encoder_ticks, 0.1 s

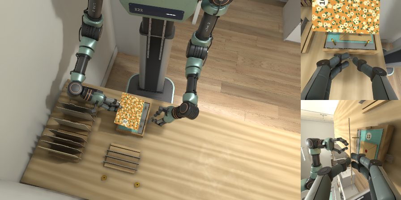R joints 0 14 79 80 -85 76, 421 -125 141, 6 91 -42, 5 -42 -91, 0, tips 0 -7 144, 12 6 146, -12 6 146. L joints 4 -3 83 34 -91 -6, 423 72 86, -6 -61 -79, -100 9 0, 7, tips 0 12 145, 12 -12 147, -12 -11 147. Torso joints 887. Base. Camera 872 54 1245, -43 -2 -90, -15 99 5
2051,2207,2947,2958,1084,2915,0,0,-7,144,12,6,146,-12,6,146,2090,2010,2995,2440,1018,1981,7,0,12,145,12,-12,147,-12,-11,147,887,0,0,2048

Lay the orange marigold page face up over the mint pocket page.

2027,2203,2950,2968,1103,2949,0,0,14,132,12,-10,138,-12,-11,137,2091,2010,2993,2440,1018,1981,7,0,12,145,12,-12,147,-12,-11,146,887,0,0,2048
